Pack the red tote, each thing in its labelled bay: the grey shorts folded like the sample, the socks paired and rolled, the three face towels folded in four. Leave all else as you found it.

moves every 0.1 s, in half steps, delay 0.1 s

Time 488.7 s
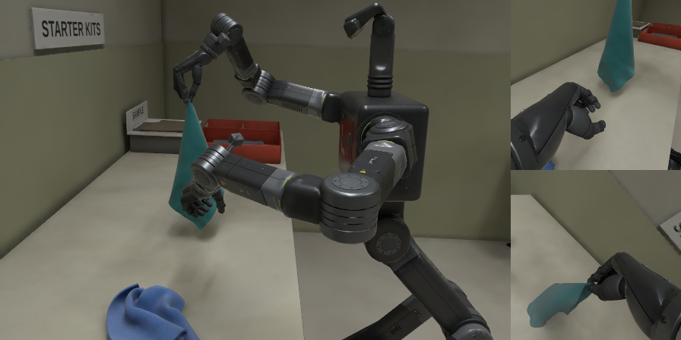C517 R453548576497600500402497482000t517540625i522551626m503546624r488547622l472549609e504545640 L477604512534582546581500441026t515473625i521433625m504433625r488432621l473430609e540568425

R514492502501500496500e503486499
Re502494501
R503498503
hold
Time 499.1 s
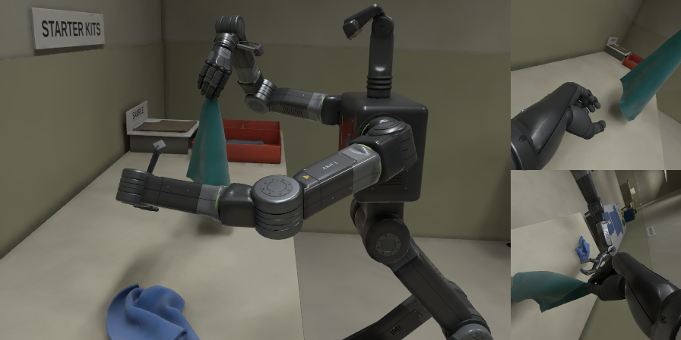C517 R470546574462592493519500402000t516539625i522551626m504546624r488547622l472549609e506555647 L449604523557554562574500433026t515473625i521433625m504433625r488432621l473430609e512579452

R510498501498472506500 L486498517505500497500
R508498501496472505500 L488498517503500497500
R508498501496474505500 L488498517503500497500
R506498502498476506500 L488498517503500497500
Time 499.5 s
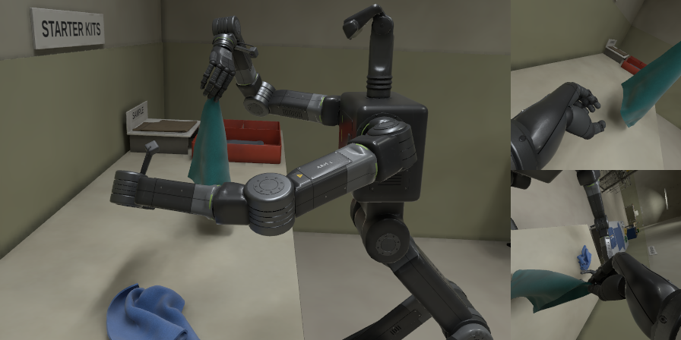C517 R472546573461591483539499408000t516539625i522551626m504546624r488547622l472549609e505557646 L445604526558551563574500432026t515473625i521433625m504433625r488432621l473430609e509580457

R508498502499476504500 L491498516503500497500
R506498500499478504500 L493498515503502497500
R506498500497480503500 L492498512
R506498500499482504500 L492498512503500499500
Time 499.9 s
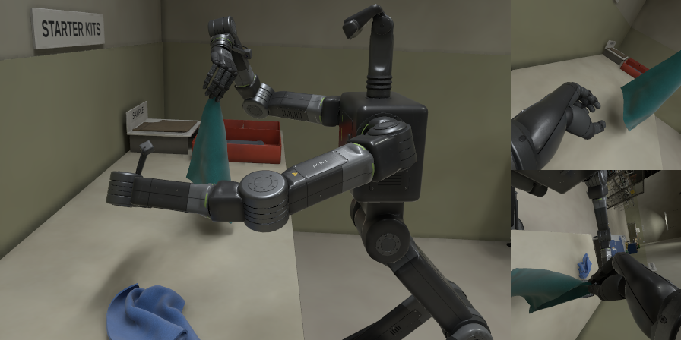C517 R472546573462589475553499416000t516539625i522551626m504546624r488547622l472549609e505558645 L443604529560548564573500432026t515473625i521433625m504433625r488432621l473430609e506580461

R506498502499482504500 L494498513503500499500
R506498502499482504500 L496498511
R504498501499484504500 L497498510503500499500
R504498501499486502500 L495498509503500499500
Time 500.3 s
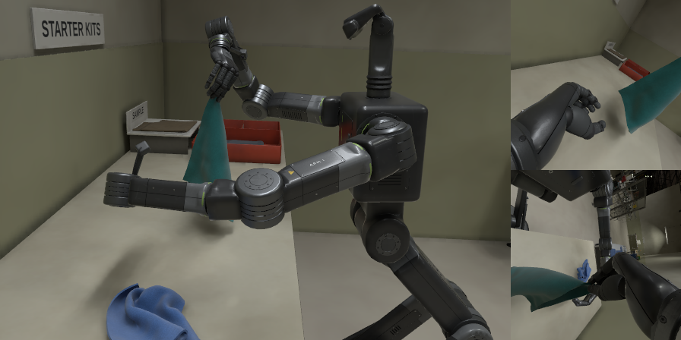C517 R473546573463588469563500422000t516539625i522551626m504546624r488547622l472549609e504559643 L441604532561546565573500432026t515473625i521433625m504433625r488432621l473430609e504580465

R504498499499488502500 L495498509
R504498499499490502500e501494503 L498498508501500498500
R504498501499490502500 L498496506
R504498501499492502500e505488510 L500498506
